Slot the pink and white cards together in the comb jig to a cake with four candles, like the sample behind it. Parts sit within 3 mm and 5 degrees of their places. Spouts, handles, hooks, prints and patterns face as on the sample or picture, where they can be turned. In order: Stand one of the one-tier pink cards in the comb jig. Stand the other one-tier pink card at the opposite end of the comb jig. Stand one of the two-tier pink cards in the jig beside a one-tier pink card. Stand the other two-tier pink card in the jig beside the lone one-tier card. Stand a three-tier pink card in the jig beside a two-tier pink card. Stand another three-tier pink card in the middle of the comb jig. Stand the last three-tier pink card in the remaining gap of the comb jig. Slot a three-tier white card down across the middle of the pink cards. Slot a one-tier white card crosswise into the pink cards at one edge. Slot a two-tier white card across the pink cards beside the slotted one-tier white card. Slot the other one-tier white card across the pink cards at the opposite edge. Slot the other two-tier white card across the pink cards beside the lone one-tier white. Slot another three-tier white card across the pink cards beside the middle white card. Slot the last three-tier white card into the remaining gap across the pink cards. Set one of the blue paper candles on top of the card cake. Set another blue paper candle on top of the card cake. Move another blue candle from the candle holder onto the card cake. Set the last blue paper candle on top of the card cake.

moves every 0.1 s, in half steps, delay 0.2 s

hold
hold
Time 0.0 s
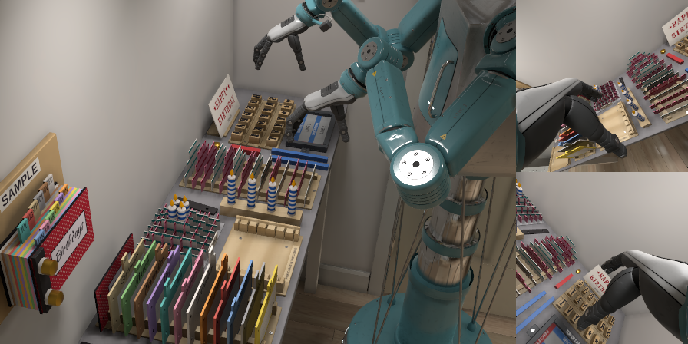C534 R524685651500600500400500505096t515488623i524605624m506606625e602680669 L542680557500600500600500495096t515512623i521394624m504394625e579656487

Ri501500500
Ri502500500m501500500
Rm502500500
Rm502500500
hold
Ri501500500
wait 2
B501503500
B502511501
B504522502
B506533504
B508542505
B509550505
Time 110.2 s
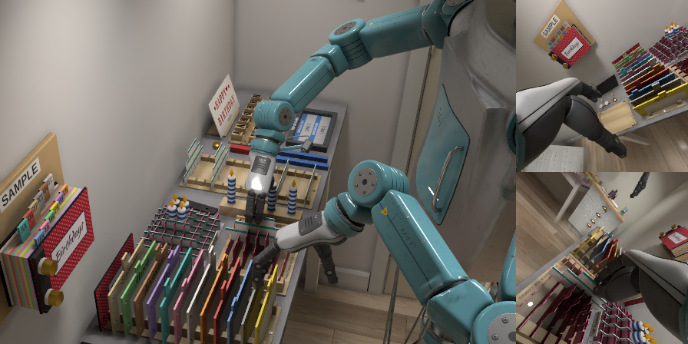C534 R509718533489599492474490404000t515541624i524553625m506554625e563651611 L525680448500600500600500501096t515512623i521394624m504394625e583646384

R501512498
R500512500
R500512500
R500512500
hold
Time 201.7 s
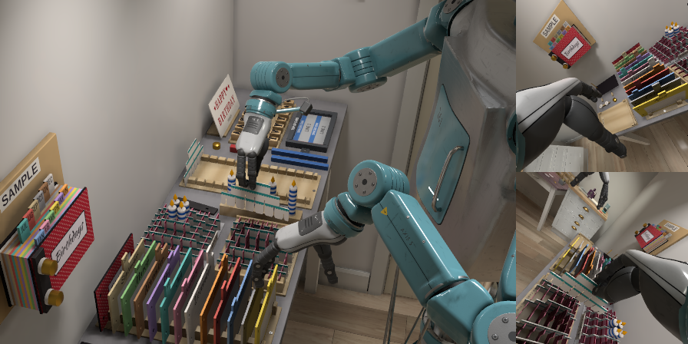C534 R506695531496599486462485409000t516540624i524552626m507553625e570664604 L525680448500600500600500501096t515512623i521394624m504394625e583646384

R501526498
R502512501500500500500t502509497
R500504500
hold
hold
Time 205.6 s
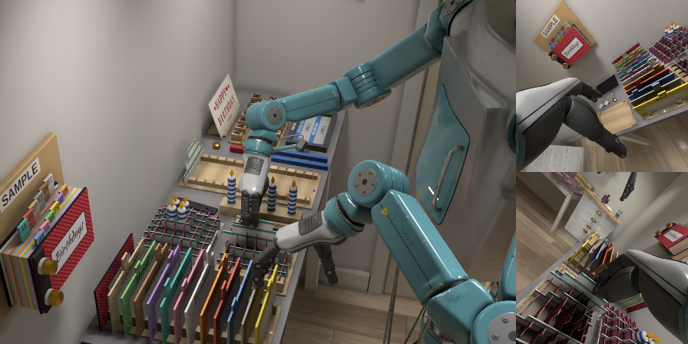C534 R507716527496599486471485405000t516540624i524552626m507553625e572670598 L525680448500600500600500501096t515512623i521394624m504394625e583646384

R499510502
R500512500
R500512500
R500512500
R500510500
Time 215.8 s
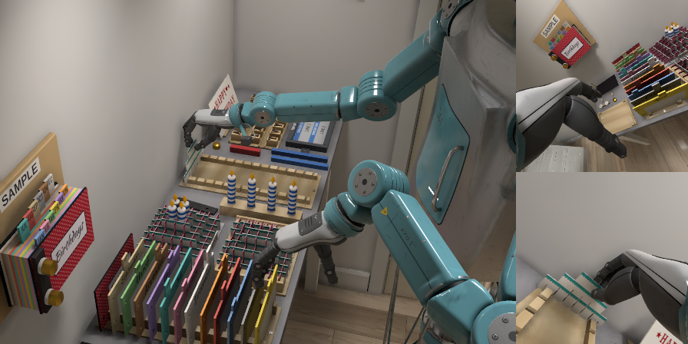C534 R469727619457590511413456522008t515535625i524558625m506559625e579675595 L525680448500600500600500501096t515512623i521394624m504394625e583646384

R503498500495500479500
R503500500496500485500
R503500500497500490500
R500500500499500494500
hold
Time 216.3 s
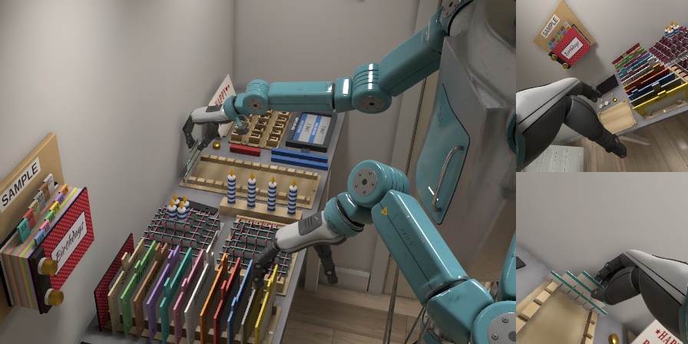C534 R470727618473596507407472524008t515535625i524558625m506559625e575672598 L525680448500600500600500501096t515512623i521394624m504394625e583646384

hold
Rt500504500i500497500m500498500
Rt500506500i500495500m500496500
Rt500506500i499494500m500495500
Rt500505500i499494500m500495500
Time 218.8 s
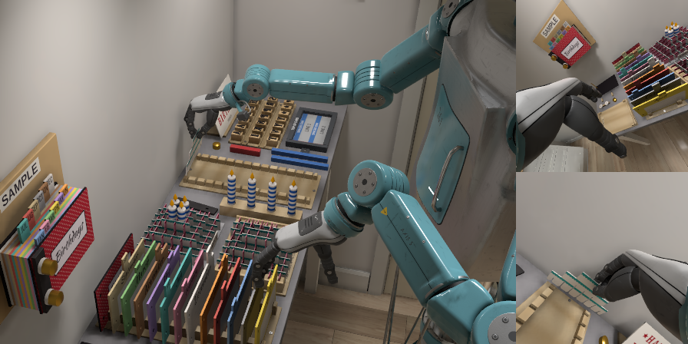C534 R471718618475597506406475521000t515541624i524553626m506554625e577671601 L525680448500600500600500501096t515512623i521394624m504394625e583646384

R516424487501470498500
R523420475501464498500
R529422459500462497500
R533440443500462497500
R537460428500462497500
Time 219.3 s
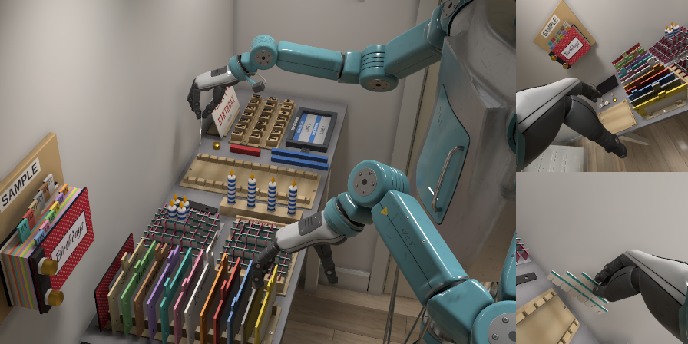C534 R475700614476597501403476495000t515541624i524553626m506554625e581666612 L525680448500600500600500501096t515512623i521394624m504394625e583646384

R539482417500462497500
R540494413500462497500
R539500410501462498500
R538500412501462498500
R538502412500462497500
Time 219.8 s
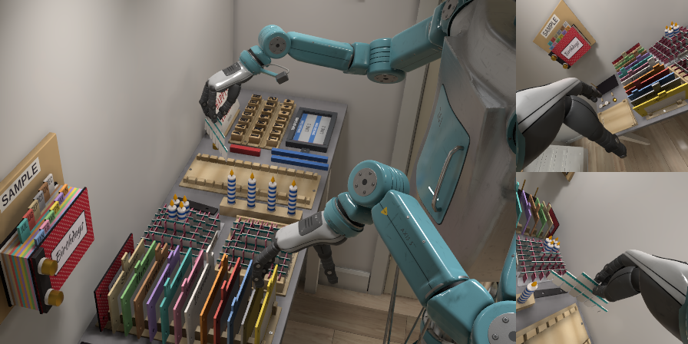C534 R486692593479598494410478462000t515541624i524553626m506554625e586664617 L525680448500600500600500501096t515512623i521394624m504394625e583646384

R538500412500462497500t501510497m500495497
R538500412500462497500
R538500412502462497500
R538500412502462497500
R538498412500462497500
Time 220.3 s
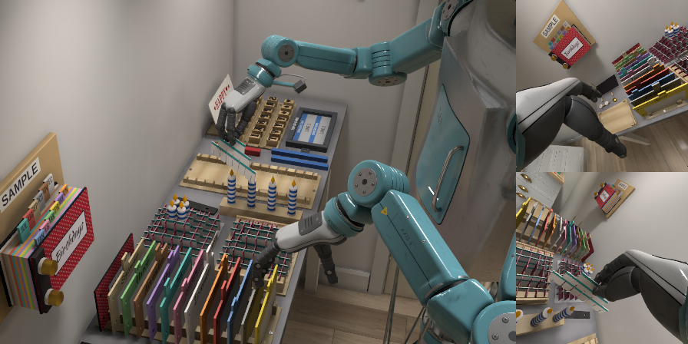C534 R496692570484598488428480433000t515541625i524553626m506554625e586665616 L525680448500600500600500501096t515512623i521394624m504394625e583646384

R537500413500462497500
R537506413500462497500
R534516421500464497500
R529530432501468498500
R520540455501474498500
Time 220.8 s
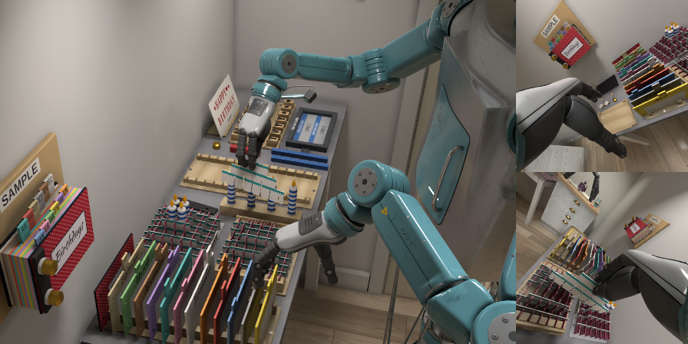C534 R505693549490598485452482414000t515541625i524553626m506554625e580667610 L525680448500600500600500501096t515512623i521394624m504394625e583646384

R510544475501478498500
R503536492
R500526500
R499514502
R500504500
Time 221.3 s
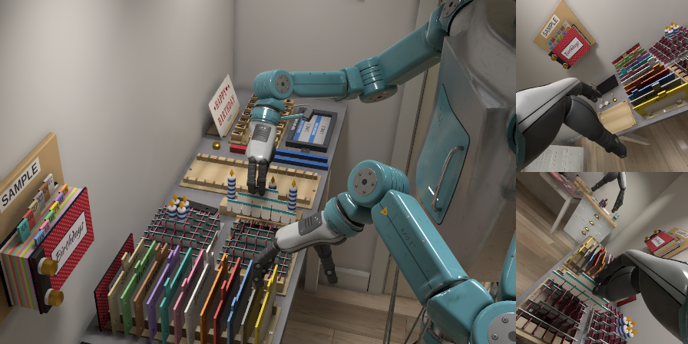C534 R510702538495599485472484405000t515541625i524553626m506554625e577670604 L525680448500600500600500501096t515512623i521394624m504394625e583646384

hold
hold
R500502500501498498500
R500502500505498496500
R498504499506498495500
R498504499507498493500
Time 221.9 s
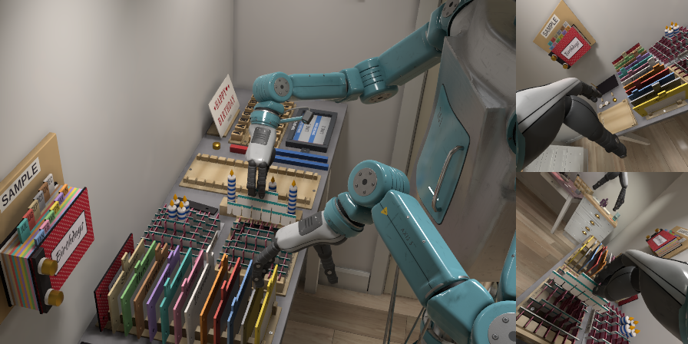C534 R510704538495599485472484405000t515541625i524553626m506554625e578670604 L525680448500600500600500501096t515512623i521394624m504394625e583646384

R500508500
R500512500
hold
hold
hold
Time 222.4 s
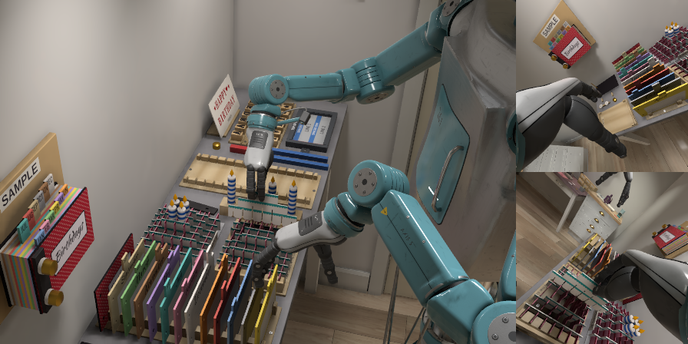C534 R510706538499599489473489404000t515541625i524553626m506554625e575669602 L525680448500600500600500501096t515512623i521394624m504394625e583646384

R500502500502500501500
hold
R500506500503500500500
R500508500
R500510500
R500510500t502510497i498494498m500496499
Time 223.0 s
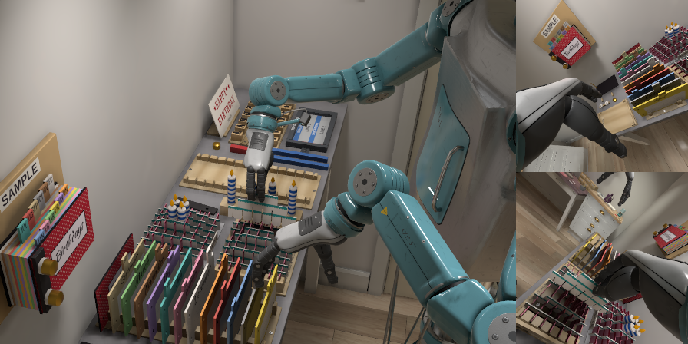C534 R510707538499600490473490404000t515541625i524553626m506554625e575669602 L525680448500600500600500501096t515512623i521394624m504394625e583646384

R500510500
R500512500
R500514500
R500514500
R500512500
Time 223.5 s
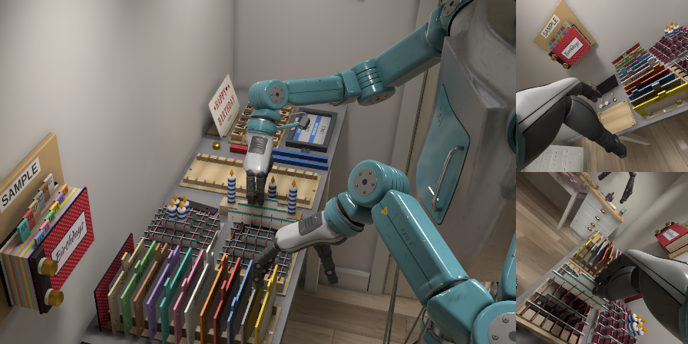C534 R510709538499600491473491404000t515541625i524553626m507554625e576670601 L525680448500600500600500501096t515512623i521394624m504394625e583646384

R500512500
R500512500
R500512500
R500512500
R500514500
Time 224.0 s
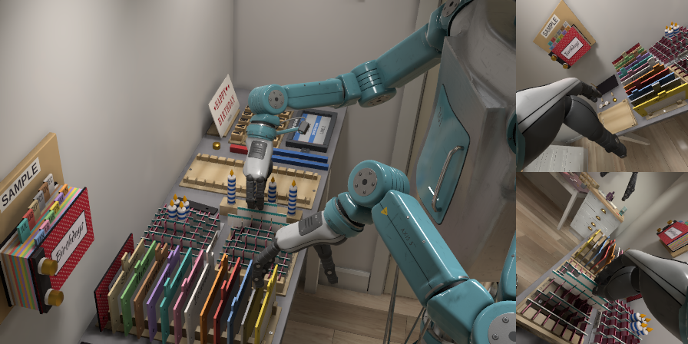C534 R510713538499600491473491404000t515541625i524553626m507554625e576671601 L525680448500600500600500501096t515512623i521394624m504394625e583646384

R500512500
R500512500
hold
hold
R500502500
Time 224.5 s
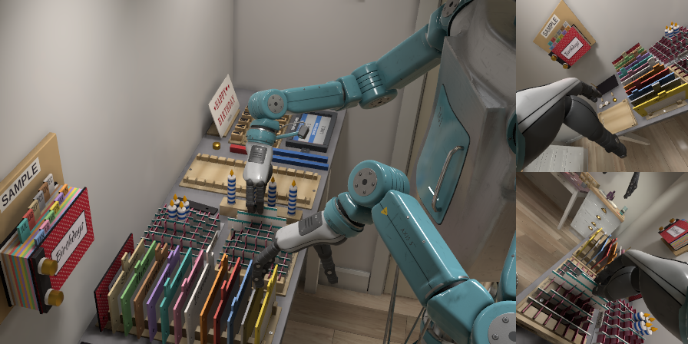C534 R510715538499600491473491404000t515541625i524553626m507554625e576671600 L525680448500600500600500501096t515512623i521394624m504394625e583646384

hold
hold
R500502500500502500500
R500504500
R500508500500502500500
R500510500500502500500
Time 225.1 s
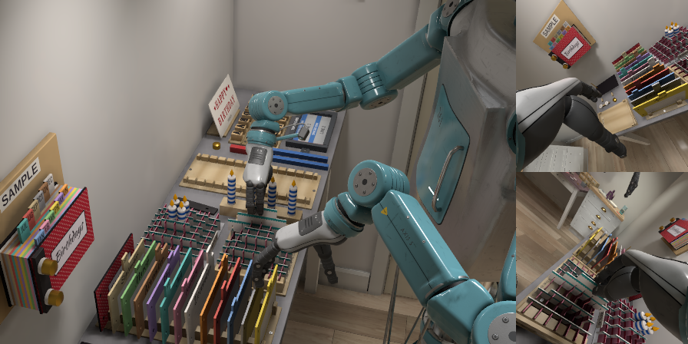C534 R510716538499600491472491404000t515541625i524553626m507554625e577672600 L525680448500600500600500501096t515512623i521394624m504394625e583646384

R500510500
R500512500
R500512500
R502512501
R500512500
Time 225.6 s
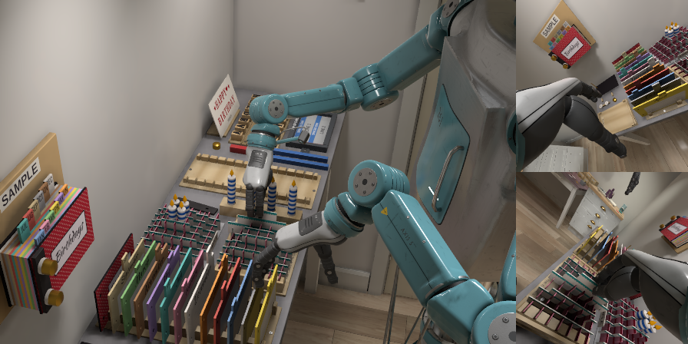C534 R510718538499600491471491405000t515541625i524553626m507554625e577672600 L525680448500600500600500501096t515512623i521394624m504394625e583646384

R500512500
R501514498
R501514498
R500512500
R500512500i499495498m499495497
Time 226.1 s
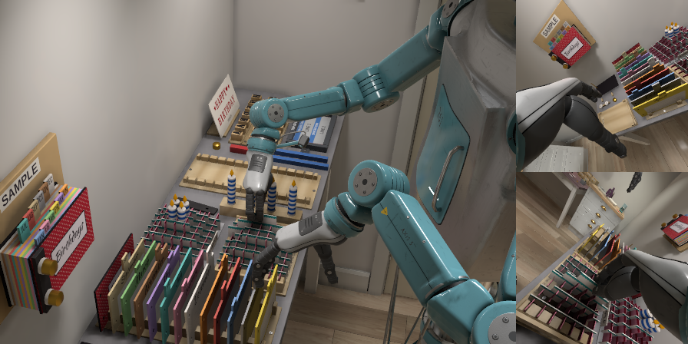C534 R510721538499600491471491405000t515541625i524552626m507554625e578673599 L525680448500600500600500501096t515512623i521394624m504394625e583646384

hold
R501508498
hold
hold
hold
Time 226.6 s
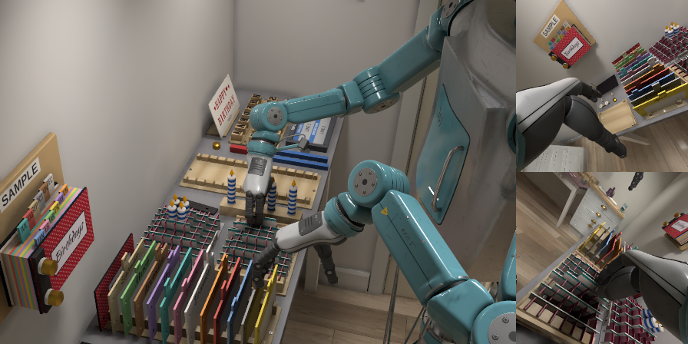C534 R510723538499600491471491405000t515541625i524552625m506554625e578673598 L525680448500600500600500501096t515512623i521394624m504394625e583646384

hold
hold
hold
R500500500
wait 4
Rt501505498i499498499m500498499
Rt499500500i500499500m500499500
Rt500499500i500501500m500501500
Rt500499500i500502500m500502500
Rt500498500i500503500m500503500
Rt500497500i500503500m500503500
Rt500493500i500507500m500506500
Rt500495499i500508499
Ri500504500m500502500
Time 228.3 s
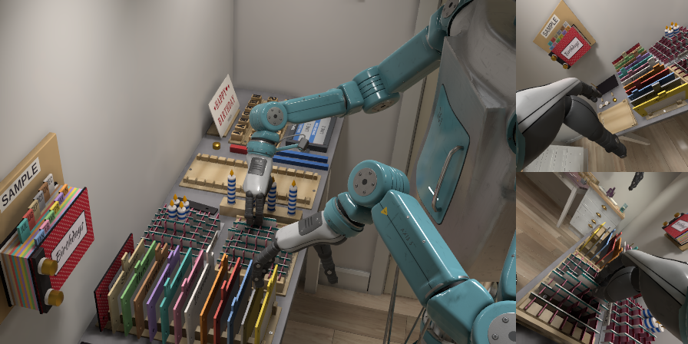C534 R510723538499600491471491405004t515538625i524556626m506557625e578673598 L525680448500600500600500501096t515512623i521394624m504394625e583646384

hold
hold
Ri500499500
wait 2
R500492500499500502500
R500484500496498502500
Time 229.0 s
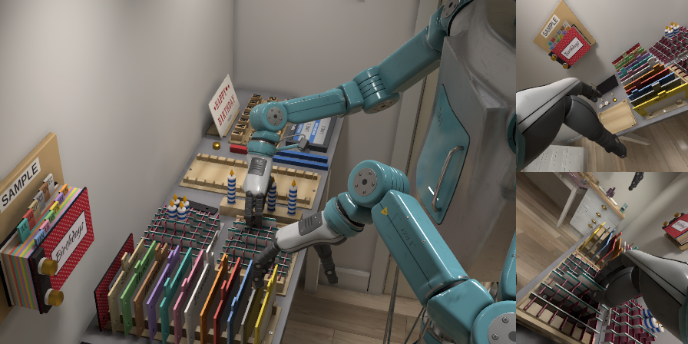C534 R510723538499600491471491405013t515533624i524561625m506561625e578673598 L525680448500600500600500501096t515512623i521394624m504394625e583646384

R501476496495496504500
R500472490493496503500
R496482485493496503500
R493494485
R497500490499498502500
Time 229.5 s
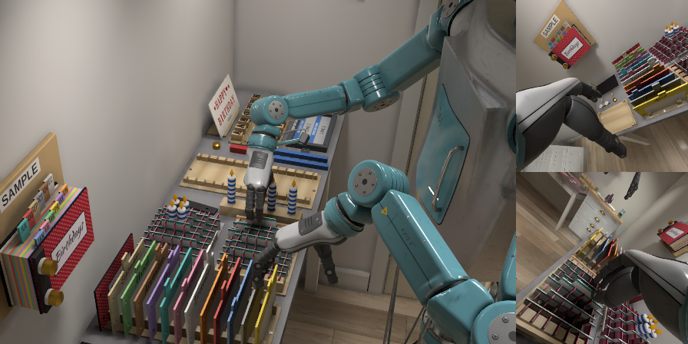C534 R510718537497599487473486405013t515533624i524561625m506561625e578673599 L525680448500600500600500501096t515512623i521394624m504394625e583646384

hold
R501502498
hold
hold
R500502500
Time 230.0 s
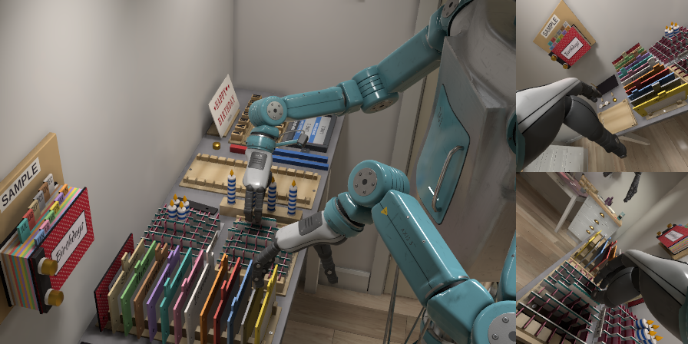C534 R509718535496599485475485404013t515533624i524561625m506561625e577673598 L525680448500600500600500501096t515512623i521394624m504394625e583646384

R500506500
R500510500
R500512500
R500514500t501500501
R500514500
R500514500
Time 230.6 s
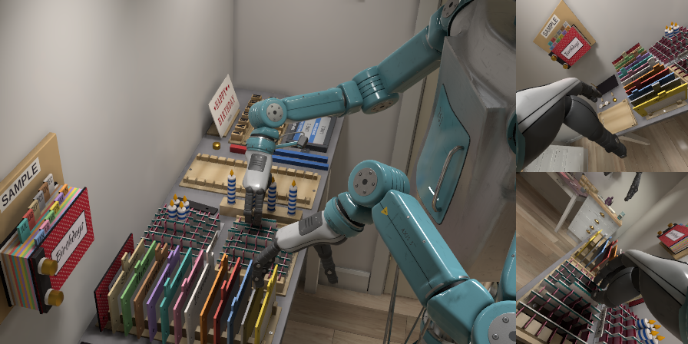C534 R509719535496599486475485404013t515533624i524561625m506561625e577673598 L525680448500600500600500501096t515512623i521394624m504394625e583646384

R500516500
R500516500t500499500
R501516498t499498500
R501510498
R500506500
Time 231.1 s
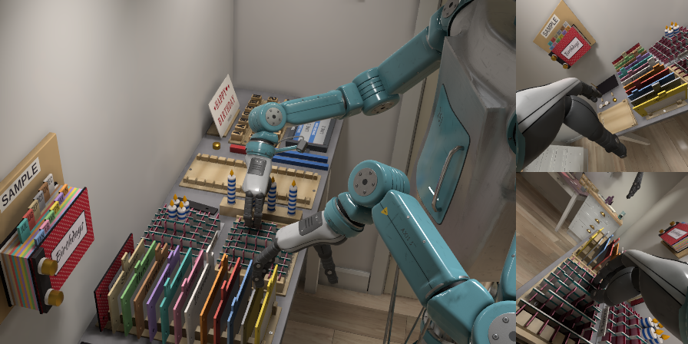C534 R509722535496599486475485404012t516534625i524561625m506561625e577674597 L525680448500600500600500501096t515512623i521394624m504394625e583646384

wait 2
R500500500
R500494500t499498501
R500484500
R499476502
R500478500t500501499
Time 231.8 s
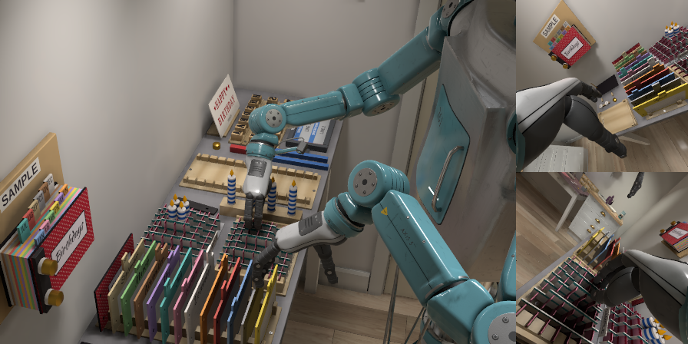C534 R509722535496599486475485404013t515533624i524561625m506561625e578674597 L525680448500600500600500501096t515512623i521394624m504394625e583646384

R498484499
hold
hold
hold
Rt500499501i500502501
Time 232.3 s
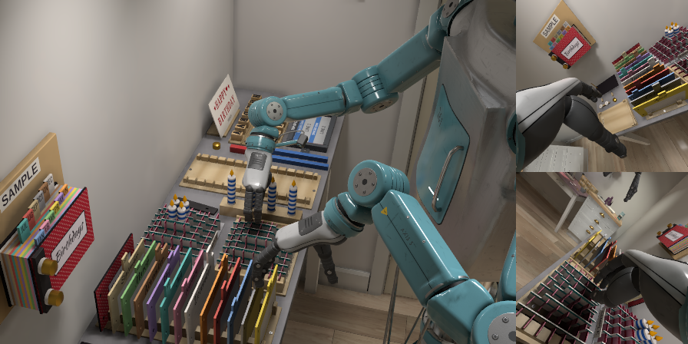C534 R509718535496599486475485404013t515533624i524561625m506561625e577673598 L525680448500600500600500501096t515512623i521394624m504394625e583646384

Rt500490503i499513503m499494496
Rt499474502i497528502m499482476
Rt500463499i494536498m500483460
Rt500466496i495530495m501492460
Rt501479496i494517496m501500478
Rm500500492
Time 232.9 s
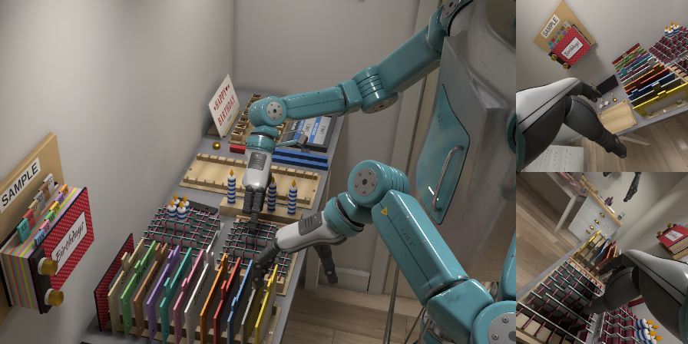C534 R509718535496599486475485404051t515502626i520594627m506542591e577673598 L525680448500600500600500501096t515512623i521394624m504394625e583646384

Rm500501496
hold
R502494501t500510501i500495501
R502486501501502498500t500516502i500489502m500500499
R504474505501506498500t500515501i500488501
